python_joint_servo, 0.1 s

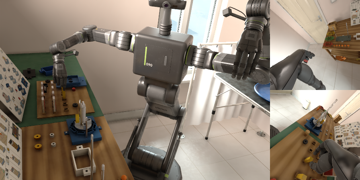R joints 109 116 -111 112 110 -61 -53, 273 -473 92, 0 0 -100, 73 69 0, 14, tips 15 27 124, 15 67 125, 6 44 74, -10 41 66, -21 39 60. L joints 111 62 -48 91 80 -115 24, 418 395 478, 0 0 -100, -100 0 0, 96, tips 15 12 123, 21 -106 124, 4 -106 125, -13 -107 122, -28 -104 102. Torso joints 274. Base. Camera 1345 381 816, -82 -32 -47, -40 91 8
right.servo_j([1.901, 2.017, -1.945, 1.962, 1.917, -1.071, -0.932])
right.gripper.move(0.014)
right.move_thumb(0.015, 0.027, 0.124)
right.move_index(0.015, 0.067, 0.125)
right.move_middle(0.006, 0.044, 0.074)
right.move_ring(-0.010, 0.041, 0.066)
right.move_little(-0.021, 0.039, 0.060)
left.servo_j([1.937, 1.076, -0.835, 1.589, 1.405, -2.008, 0.418])
left.gripper.move(0.096)
left.move_thumb(0.015, 0.012, 0.123)
left.move_index(0.021, -0.106, 0.124)
left.move_middle(0.004, -0.106, 0.125)
left.move_ring(-0.013, -0.107, 0.122)
left.move_little(-0.028, -0.104, 0.102)
torso.move(0.274)
base.move(0.000, 0.000, 0.000)

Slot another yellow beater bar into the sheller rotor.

right.servo_j([1.901, 2.013, -1.945, 1.963, 1.917, -1.069, -0.928])
right.move_ring(-0.010, 0.040, 0.065)
